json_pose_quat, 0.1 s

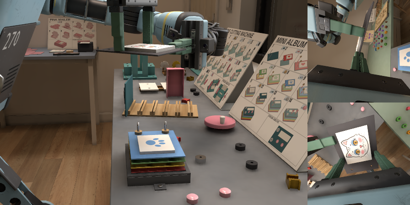R 389 -146 279, 1 0 -100, -61 -79 0, 90. L 475 -139 266, -61 -79 0, 1 0 -100, 2. Base. Camera 374 -842 348, 8 96 -27, 100 -8 0
{"right": {"position": [0.389, -0.146, 0.279], "rotation": [0.001, -0.947, 0.322, -0.003], "gripper": 0.090}, "left": {"position": [0.475, -0.139, 0.266], "rotation": [0.225, -0.230, -0.670, 0.669], "gripper": 0.002}, "base": [0.000, 0.000, 0.000]}

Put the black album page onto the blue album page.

{"right": {"rotation": [0.001, -0.948, 0.318, -0.003], "gripper": 0.050}, "left": {"rotation": [0.226, -0.230, -0.670, 0.669], "gripper": 0.000}}
